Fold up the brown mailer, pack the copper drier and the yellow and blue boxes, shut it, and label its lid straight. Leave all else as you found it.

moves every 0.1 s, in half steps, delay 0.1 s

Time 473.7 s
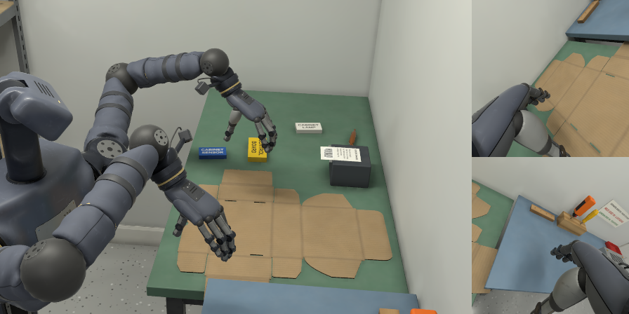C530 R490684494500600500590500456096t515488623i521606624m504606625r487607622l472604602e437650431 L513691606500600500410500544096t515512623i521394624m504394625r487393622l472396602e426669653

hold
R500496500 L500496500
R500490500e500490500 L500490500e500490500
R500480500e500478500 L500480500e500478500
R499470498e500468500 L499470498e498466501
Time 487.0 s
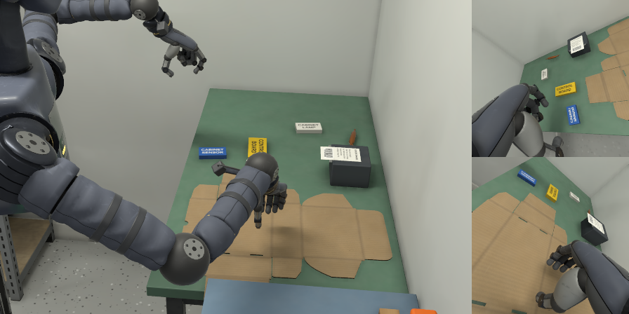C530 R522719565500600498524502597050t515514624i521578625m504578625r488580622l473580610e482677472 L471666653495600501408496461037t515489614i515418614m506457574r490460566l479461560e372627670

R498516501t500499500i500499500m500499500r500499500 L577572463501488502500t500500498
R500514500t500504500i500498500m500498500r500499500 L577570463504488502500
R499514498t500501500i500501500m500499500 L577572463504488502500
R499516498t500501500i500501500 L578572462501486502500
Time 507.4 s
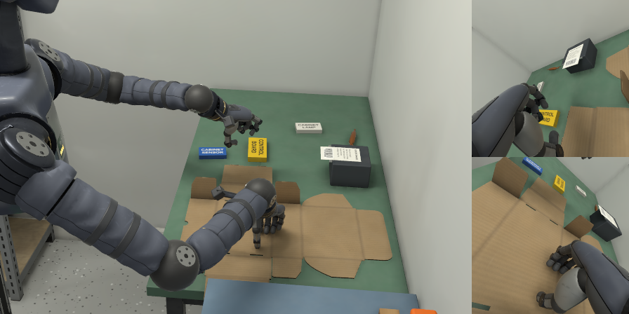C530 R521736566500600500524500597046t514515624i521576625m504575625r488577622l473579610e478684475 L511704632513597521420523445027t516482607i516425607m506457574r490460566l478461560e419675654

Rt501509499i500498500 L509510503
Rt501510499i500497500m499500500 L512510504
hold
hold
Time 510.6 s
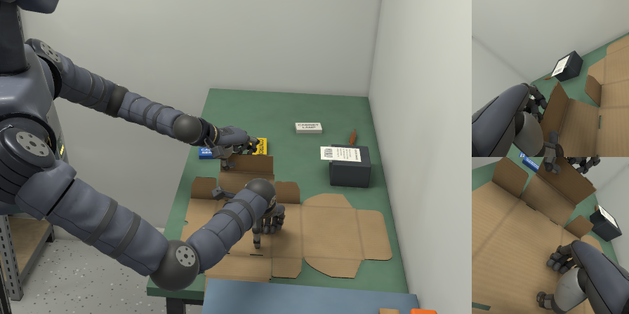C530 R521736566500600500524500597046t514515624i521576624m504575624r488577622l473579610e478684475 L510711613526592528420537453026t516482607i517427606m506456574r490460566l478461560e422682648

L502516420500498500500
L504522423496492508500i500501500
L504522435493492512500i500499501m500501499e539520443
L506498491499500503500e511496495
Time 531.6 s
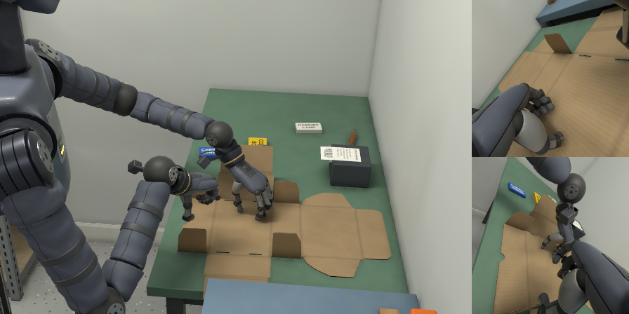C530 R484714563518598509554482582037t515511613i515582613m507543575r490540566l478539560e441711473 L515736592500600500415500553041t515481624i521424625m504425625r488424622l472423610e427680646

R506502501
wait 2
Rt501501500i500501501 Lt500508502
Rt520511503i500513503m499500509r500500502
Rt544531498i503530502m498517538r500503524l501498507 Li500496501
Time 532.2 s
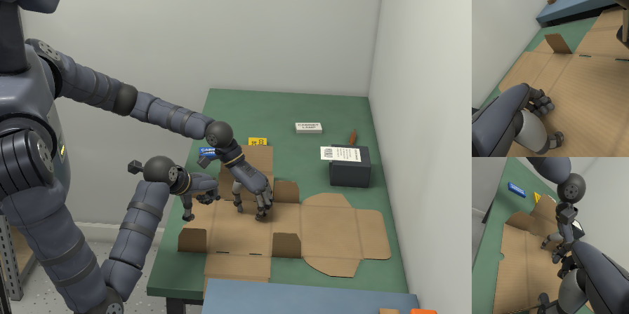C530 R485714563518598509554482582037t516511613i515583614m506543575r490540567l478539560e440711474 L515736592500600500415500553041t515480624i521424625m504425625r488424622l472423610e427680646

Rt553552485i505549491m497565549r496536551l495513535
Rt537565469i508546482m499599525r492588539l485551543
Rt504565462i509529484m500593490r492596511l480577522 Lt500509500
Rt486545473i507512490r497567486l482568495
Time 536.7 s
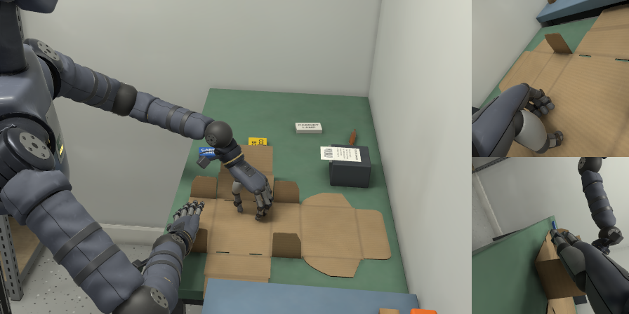C530 R483737559547576544473465590030t555604574i527643597m504653602r482645597l460623585e467682441 L514736592501600500415500552040t515479624i521423626m504425625r488424622l472423610e427680646

R559492494507510517500 Li501502500
R557496496511510524500 Lt498508501
R558500497513510530500 Li501503500
R558506497511512534500
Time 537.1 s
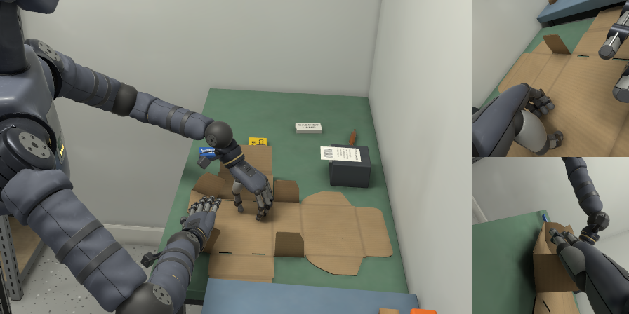C530 R491733558541579546483457589030t557603574i527643597m504653602r482645597l460623585e469679440 L515736592501600500415501552041t515480624i521424625m504425625r488424622l472423610e427681646

R557514496508510538500
R554524495505506540500
R554534495504504538500 Lt498509501i501504500
R551542497504502536500t498500502
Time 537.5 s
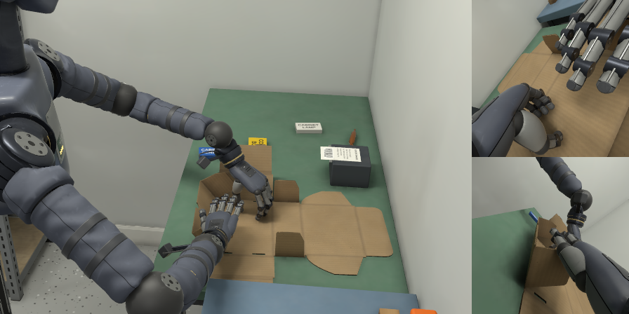C530 R499733558522584549501449586029t556604573i527643596m504653602r482645597l460623585e475673443 L515736592501600500415501552040t515479624i521424625m504425625r488424622l472423610e427681646

R537542497502502525500t498500502 Lt499509501
R518532498 Li500504500
Rt502498502 Lt498509501m500499500
Rt502498502
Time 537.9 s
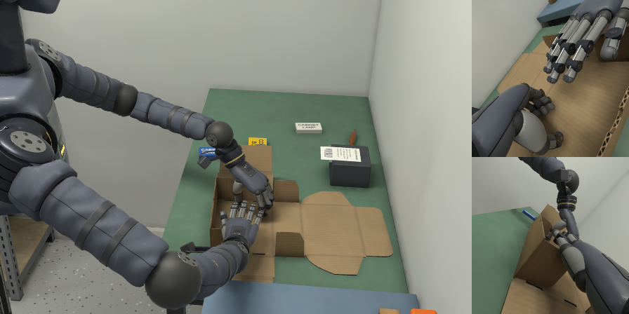C530 R506736558506586551512449585028t551606574i527643596m504653602r482645597l460623585e480669448 L515736592501600500415501552041t515481624i521425625m504426625r488424622l472423610e427680646

hold
Rt505497502
Rt506497502 L489516509503496505500t499510501i501501500m500498500r500498500l500498500
Rt507497501 L489478509503490505500t499511501
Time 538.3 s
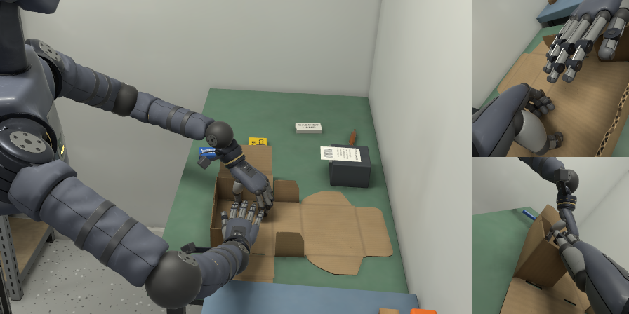C530 R506736558506586551512448585028t550606575i527643596m504653602r482645597l460623585e480668448 L515736592501600500415501552041t515481624i521425625m504425625r488424622l472423610e427681646

Rt507497501 L492436510503484505500t500505501i500503500e502474521
L499400506501480502500t501496500i500499500e511464519
Rt506497501 L491406501501478502500t501493500i499498500e508468516
R493518497501500497500t506497501 L478430500501474502500e497480514
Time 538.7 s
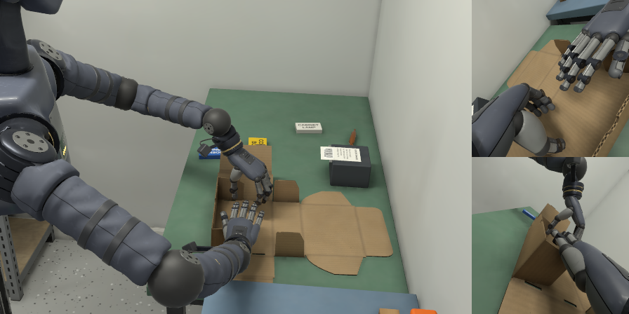C530 R507736558506586551512449585029t554605575i527643596m504653602r482645597l460623585e480668448 L513724593498600502410497543051t514490625i521426625m504423625r488422622l472421610e427676649

R494518499 L461456499501470504500i500499500
Rt506497501 L447476499501468504500i500499500
Rt506497500 L435492500501466504500
Rt506497500 L427506498501466504500
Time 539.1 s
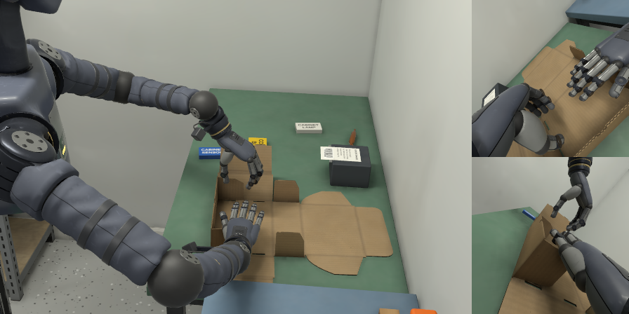C530 R507736558505586551513449585030t555604575i527643596m504653602r482645597l460623585e480668448 L505713593496600502403495522046t515484625i521424625m504423625r488422622l472421610e425674652

L437530499501472504500
L467566498
Rt504497502 L494588499
L509588499
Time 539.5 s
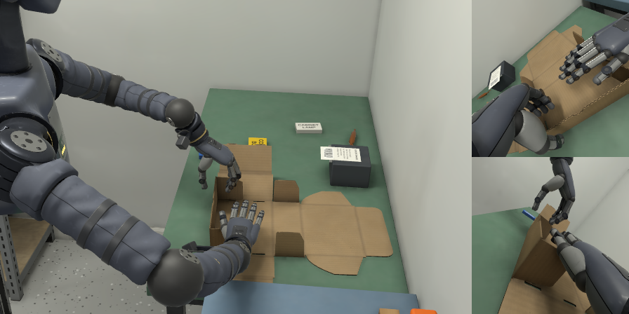C530 R506736558505586551513449585030t556604573i527643596m504653602r482645597l460623585e481668448 L493719593494600501400494503046t515484625i521423625m504423625r488422622l472421610e418678653

L517568501500500500500
L523542499
L523524499
L514518500
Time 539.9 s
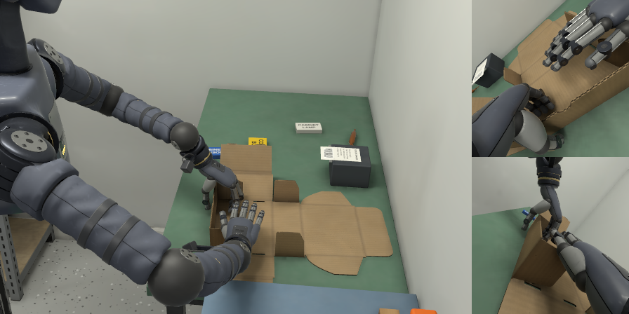C530 R507736558505586551513449585030t556604574i527643596m504653602r482645597l460623585e481668448 L496734593493600501400493503046t515484625i521423625m504423625r488422622l472421610e417683650

L506518501
L501520502t501499499
L498524501t501498499
hold
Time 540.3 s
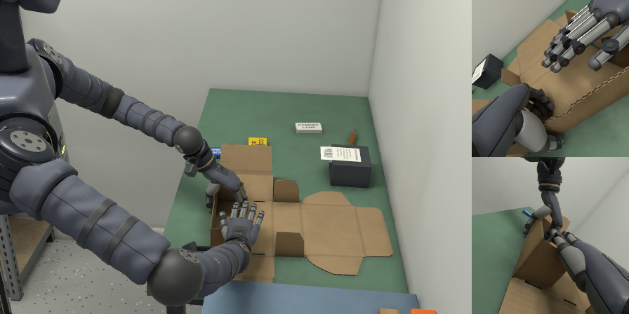C530 R506736558505586551513449585030t556604574i527643596m504653602r482645597l460623585e481668449 L498735593494600500400494504046t515485625i521425625m504423625r488422622l472421610e417684649

hold
R508482497501498497500 Lt500497500i500497501
R521450496501496502500
R542448501504502514500t501500500 Li501496501m500499501
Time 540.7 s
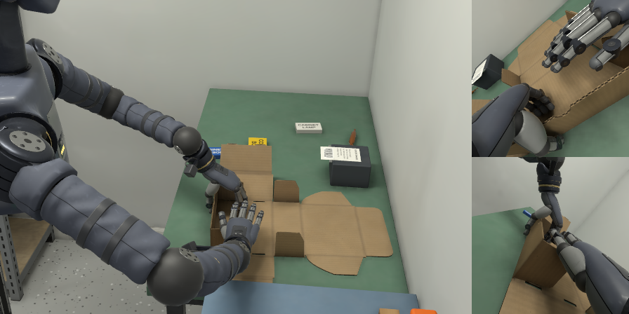C530 R506735557504586550512449585031t558602575i527643597m504653602r482645597l460623585e481666448 L498735592495600500400495503046t515485624i521425625m504424625r488422622l472421610e417684649

R553470503504508528500t497502499 Lt501496500
R558482504506510534500 Li501496501
R561484505506512534500t497502499
R561486505503512534500 Li501495501
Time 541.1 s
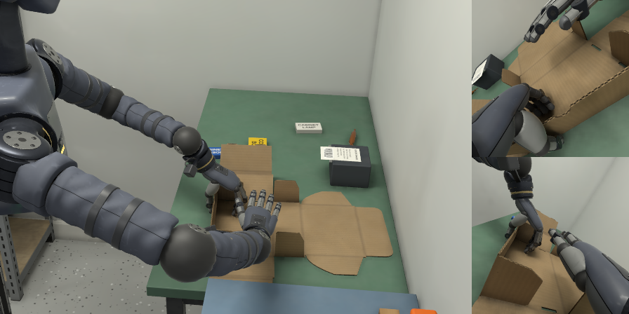C530 R516726558492584554524449583031t557603575i527643596m504653602r482645597l460623585e487657453 L498735592495600500400495503045t515484624i521425625m504423625r488422622l472421610e417684649

R560488503503512534500
R558490504505512533500t499500500 Lt501496501i501494501
R554498505505514533500t500499500
R545516511507518532500t499500500 Lt501495500
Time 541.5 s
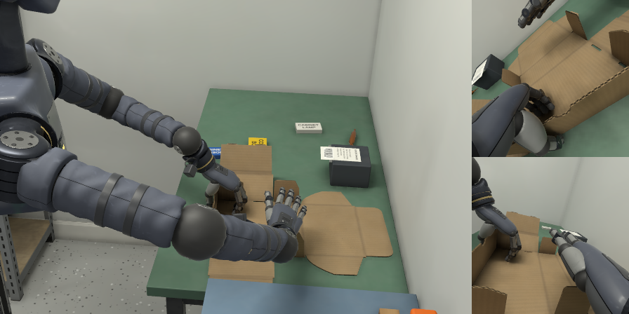C530 R527723559476578558544455578030t556604574i527643596m504653602r482645597l460623585e490653461 L498735593496600500400496504045t515484624i521425625m504423625r488422622l472421610e417684649

R537534512508520531500
R531542513507520529500 Li501493500
R528542513506520527500
R513536513504512517500
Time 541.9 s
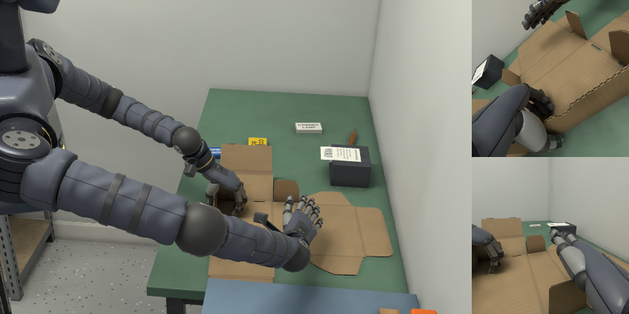C530 R535727561468568566563464569030t555604574i527643596m504653602r482645597l460623585e490660470 L498735593496600500400496504045t515483625i521425625m504423625r488422622l472421610e417684649

R499526510 Li501493501m499499501
R491520508t501500500
R487518506
R479508502497494492500
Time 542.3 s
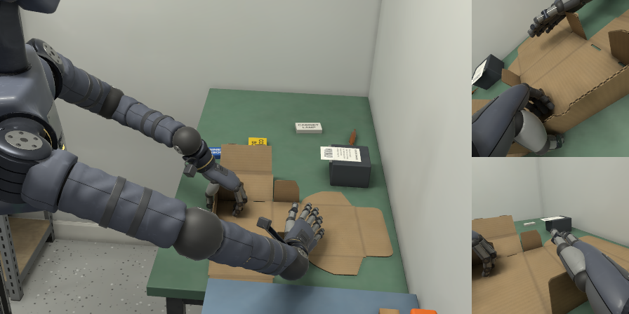C530 R535733563466564569569467564030t555604574i527643596m504653602r482645597l460623585e488665474 L498735592495600500400495504045t515483625i521423625m504423625r488422622l472421610e417684649

R469500497494486484500
R462500494495482482500
R460502493498484482500
R460504493498484482500
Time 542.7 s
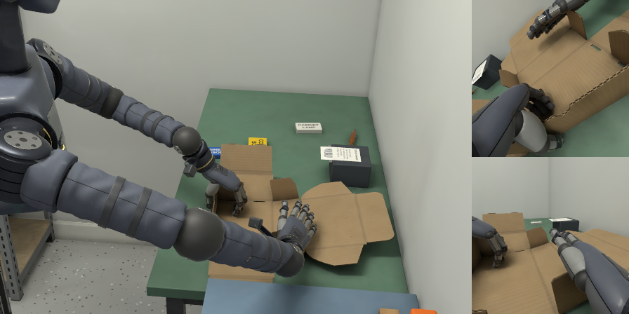C530 R530731562467569564560463571030t556604574i527643596m504653602r482645597l460623585e489662470 L498735592496600500400496504045t515483625i521424625m504423625r488422622l472421610e417684649

R458508494497482481500
R457510493498482479500 Li501493501
R455512494500482478500 Lt501495499
R457516493499482481500
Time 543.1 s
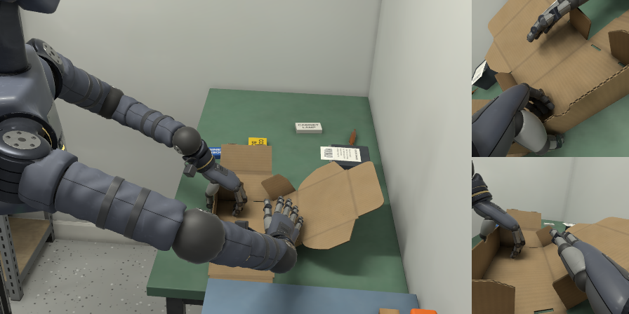C530 R522730560470576558545457579030t556604574i527643596m504653602r482645597l460623585e489659464 L498735592496600500400496504045t515483625i521424625m504423625r488422622l472421610e417684649

R458520494500484486500
R461522495500488486500
R460526498501492487500
R461528499499496488500
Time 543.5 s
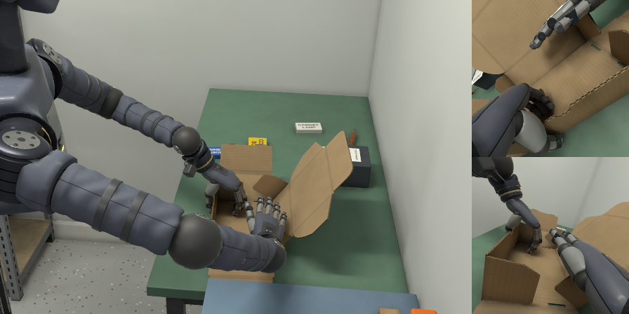C530 R514731559475580554529453583030t556604574i527643596m504653602r482645597l460623585e488658460 L498735592496600500400496504045t515483624i521423625m504423625r488422622l472421610e417684649

R461532499499500488500
R464536500498500487500 Lt501496500
R471538500498500487500 Li502493501
R483538499 Lm500500501
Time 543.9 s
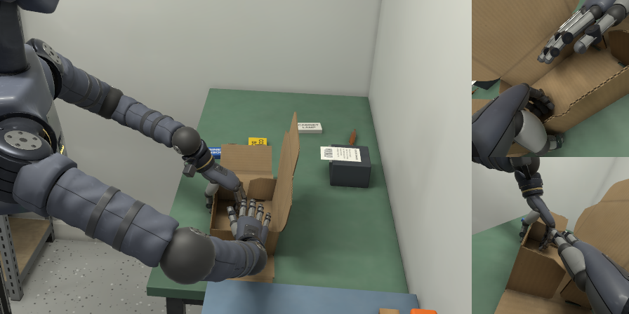C530 R506735559485583553521450584030t556604574i527643596m504653602r482645597l460623585e485662455 L498735592496600500400496504045t515483624i521423625m504422625r488422622l472421610e417684649

R492536498
R493534500
Lm500501500
R494534499
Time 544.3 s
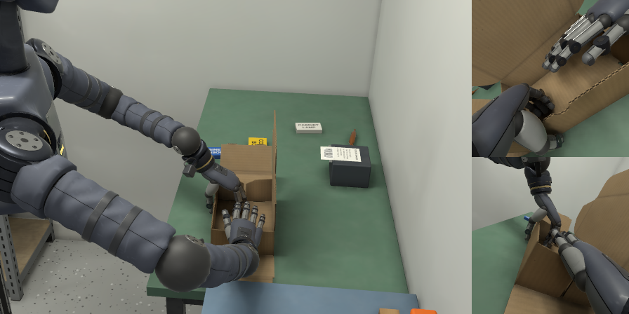C530 R505737559488584553519450584029t554605574i527643596m504653602r482645597l460623585e484665454 L498735593496600500400496503045t515483624i521423626m504423626r488422622l472421610e417684649

Li501493500
L501520502t501499500i501491500m500498500r500498500l500497500
Rt502499501 L497504502i501490500e506492506
Rt503498501 L492482503t500500499m500498500
L492448503t500502500
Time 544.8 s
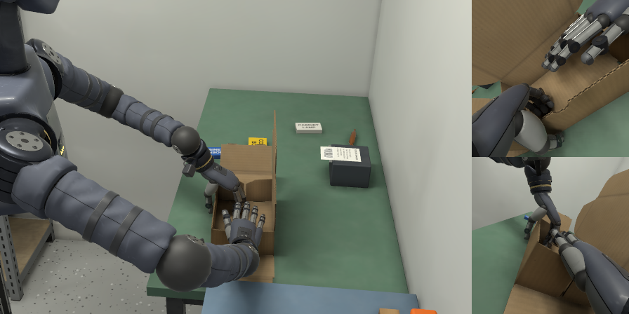C530 R505737559488584553519450585029t555604574i527643596m504653602r482645597l460623585e484664454 L497735593495600501400495503048t516482624i522416626m504421625r488421622l472419610e417684649

Rt502499500 L491422501t499503500i499504500
Rt501500500 L491412501i499507500
L489416505500500500500
L471444524499500488500
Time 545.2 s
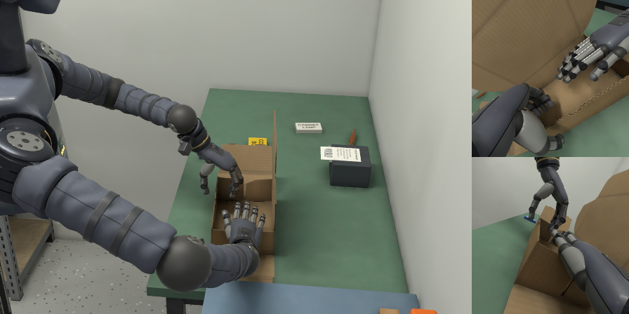C530 R505737559488584552519450585030t555604575i527643596m504653602r482645597l460623585e484665453 L494718593494600501400494503050t515485624i521419626m504421625r488421622l472418610e418679653

Rt503498500l499499500 L449476546498500475500
L438492558499500469500
Rt503498500 L442492553499500469500
Rt502499500 L467496529498502482500
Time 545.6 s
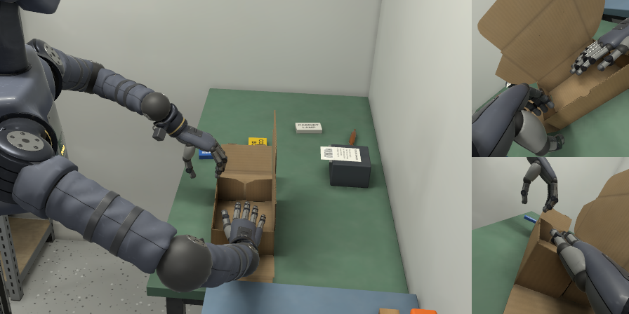C530 R505737559488584552519450585030t556604574i527643596m504653602r482645597l460622585e484664453 L483712602513599500401513503049t515485624i521421626m504421625r488421622l472418610e402671662

Rt502499500l500501499 L491500508499502496500
Rt501500500
Rt501500500
Rt500500501l501501500
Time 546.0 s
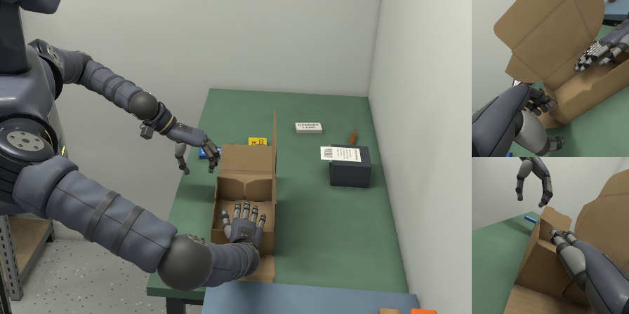C530 R505737559488584552519450585030t555604574i527643596m504653602r482645597l459623584e484664454 L481711604518598500402518504049t515485624i521421626m504421625r488421622l472418610e393665666

Rt501499500
Rt502499500l501499501 L506504501
L508506502
Rt504499500l500499501
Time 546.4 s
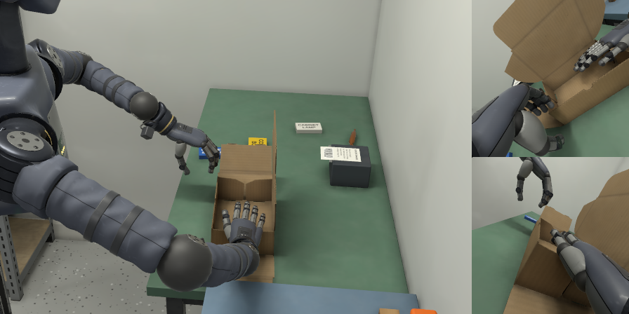C530 R505737559488584552519450585030t555604574i527643596m504653602r482645597l461623585e484664454 L481711605518598500402518504049t515485624i521421626m504421625r488421622l472418610e394666666

Rl500499502
Rt502499501l500500501
hold
Rt500499501l499500500 Lt500501500i500499500
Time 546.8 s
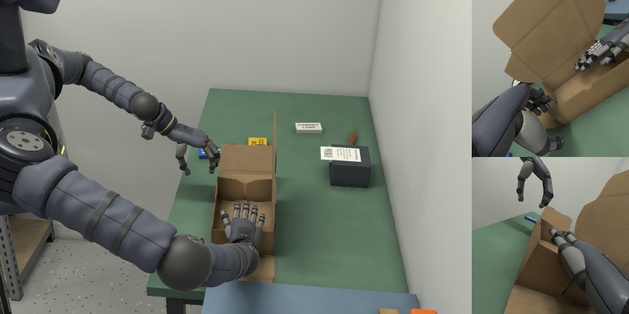C530 R505737559488584552519450585030t558603574i527643596m504653602r482645597l461623585e484664454 L481711605518598500402518504049t515485624i521421626m504421625r488421622l472418610e394666666

Rt499500501l500499501 Lt500507501i500493501m500496501r500506498l500502500
Rl500498501 Lt500516501i501486501m501487501r500523488l503517497
Rt499500500 Lt500523499i502478499m502478500r501536468l506537483
Rt499500500l499500499 Lt500521498i502480498m502478499r502532454l507540461
Rt499500500 Lm501485499r502516458l503524457
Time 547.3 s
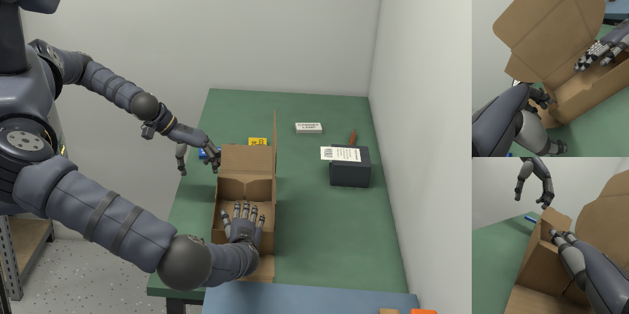C530 R505737559488584552519450585030t557603575i527643596m504653602r482645597l461621586e484664454 L481711605518598500402518504077t515499625i522407627m505409626r488444609l475437606e394666666

Rl499501499 Lr501504476l501507470
Rt501500500 Ll500499486
Rt501500500l500501500 Lr500500498
Lr500500498
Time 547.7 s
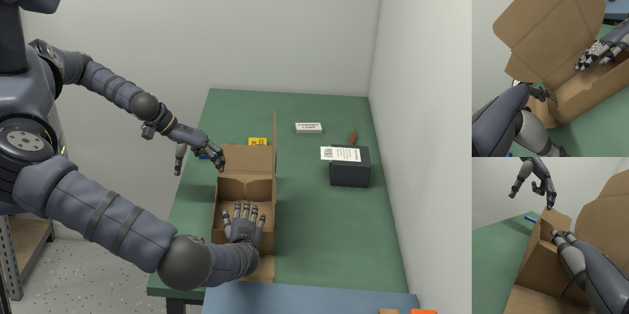C530 R505737559488584552519450585029t554604574i527643596m504653602r482645597l460622585e484664454 L481711605518598500402518504096t515512623i523394624m506394625r490460568l478461563e394666666

Rt501500500l501500501 Ll500500498
hold
Rl501498502
Rt501499501l501497503
Rt500499501l500498502
Rl499501499 Le493516493
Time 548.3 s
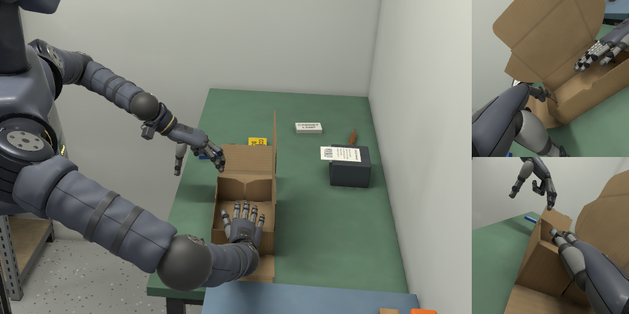C530 R505737559488584552518450585030t557604574i527643596m504653602r482645597l461622587e484664454 L481711605518598500402518504096t515512623i523394624m506394625r490460566l478461559e394666666

Rt499500501l499502498 Le484536484
Rl499501498 Le479550476
Rl500499500 Le478556471
Rl500500499 Le478558467
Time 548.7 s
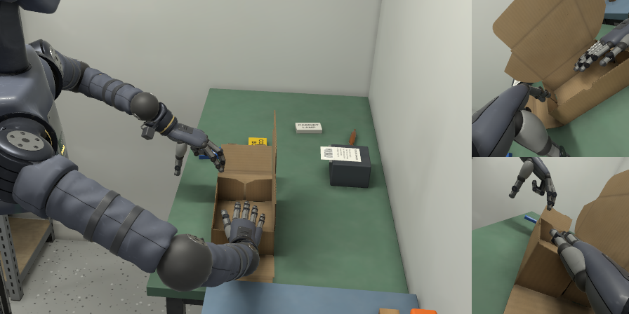C530 R505737559488584552519450585030t556604575i527643596m504653602r482645597l460623585e484664454 L481711605518598500402518504096t515512623i523394624m506394625r490460566l478461559e391672663

Le479560461
Rl500499500 Le479564454
Rl500499500 Le481566446
Rt500500499 Le482568437
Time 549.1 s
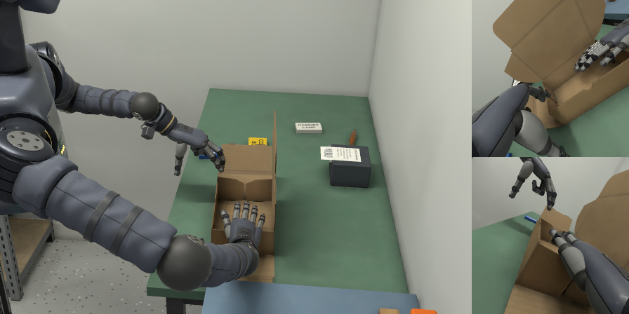C530 R505737559488584552519450585030t556603575i527643596m504653602r482645597l460623584e484664454 L481711605518598500402518504096t515512623i523394624m506394625r490460566l478461559e386685654

Rl500501500 Le485566431
Rt499500500 Le489564426
Le494554430
L503502501
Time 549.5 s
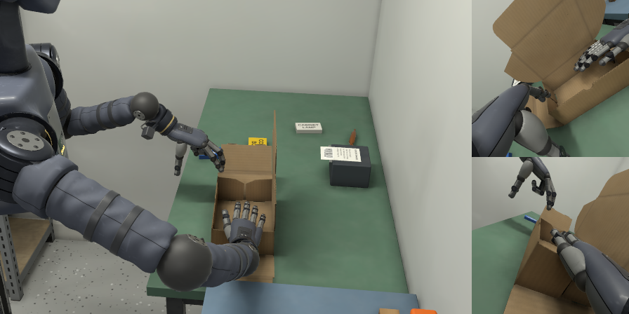C530 R505737559488584552519450585029t554604574i527643596m504653602r482645597l460623584e484664454 L481711605518598499402518504096t515512623i523394624m506394625r490460566l478461559e383699640

Rt502499500l500499501
hold
Rl500499502
Rl500500501
